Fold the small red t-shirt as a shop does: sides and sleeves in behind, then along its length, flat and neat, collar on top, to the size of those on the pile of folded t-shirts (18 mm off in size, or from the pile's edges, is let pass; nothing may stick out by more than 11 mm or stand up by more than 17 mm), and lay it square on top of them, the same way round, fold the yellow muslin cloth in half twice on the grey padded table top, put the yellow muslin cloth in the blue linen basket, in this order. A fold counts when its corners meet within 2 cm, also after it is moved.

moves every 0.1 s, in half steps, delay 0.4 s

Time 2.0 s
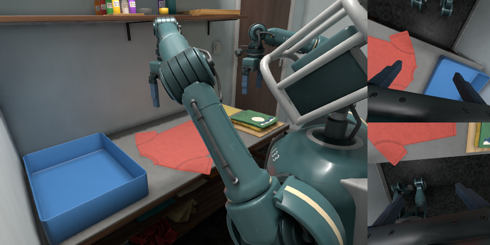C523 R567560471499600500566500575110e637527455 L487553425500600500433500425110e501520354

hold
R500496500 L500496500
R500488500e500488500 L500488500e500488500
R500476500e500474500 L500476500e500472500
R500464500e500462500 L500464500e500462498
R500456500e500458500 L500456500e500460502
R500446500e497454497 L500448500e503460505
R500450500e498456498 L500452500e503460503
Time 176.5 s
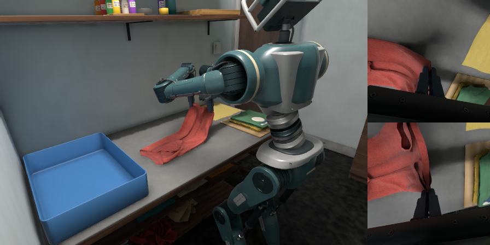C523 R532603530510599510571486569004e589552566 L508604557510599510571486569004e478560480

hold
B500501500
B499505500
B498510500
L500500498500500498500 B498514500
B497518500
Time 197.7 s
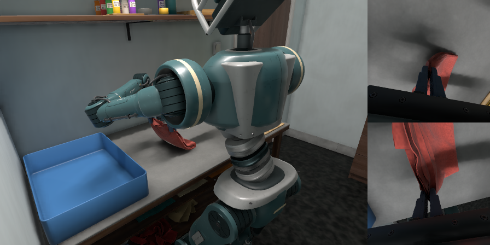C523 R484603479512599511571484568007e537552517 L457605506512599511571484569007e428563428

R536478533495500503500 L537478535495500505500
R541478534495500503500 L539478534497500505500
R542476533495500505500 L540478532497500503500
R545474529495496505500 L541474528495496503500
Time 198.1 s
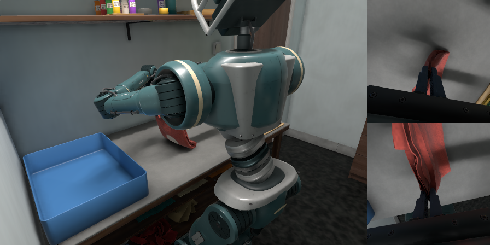C523 R490597485508599508572489569007e546545524 L464598512508599508571488569007e432559437

R545472525497494503500 L540472522495494505500
R526482515498496500500 L523482511
R507494505 L507494503
hold
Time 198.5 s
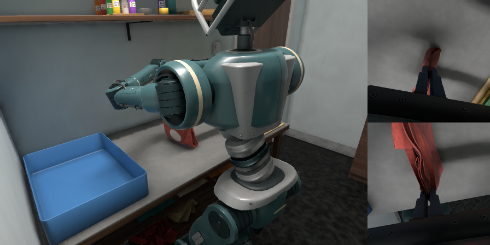C523 R499592492504600504572494570007e558544530 L473593519505600505571493570007e440554447

hold
hold
hold
hold
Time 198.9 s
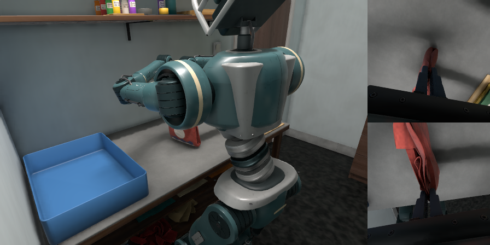C523 R504588495503600503570496572007e566543533 L477590522503600503570496571007e445551453

hold
hold
hold
hold
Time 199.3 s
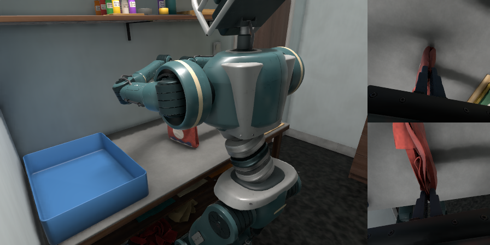C523 R504589495503600503570495571007e566543533 L477590522503600503570496571007e445551452

hold
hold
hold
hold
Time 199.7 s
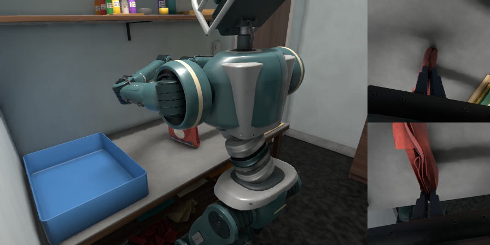C523 R504589495503600503570495571007e566543533 L477590522503600503570496571007e445551452

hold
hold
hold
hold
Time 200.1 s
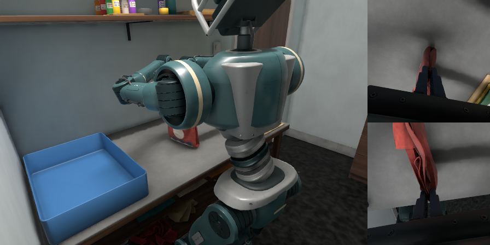C523 R504589495503600503570495571007e566543533 L477590522503600503570496571007e445551452

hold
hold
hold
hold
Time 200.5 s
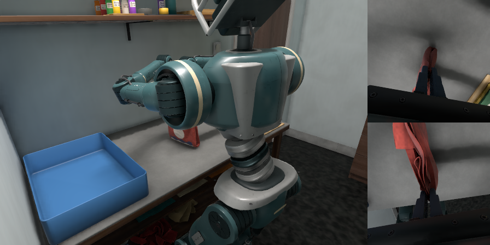C523 R504589495503600503570495571007e566543533 L477590522503600503570496571007e445551452

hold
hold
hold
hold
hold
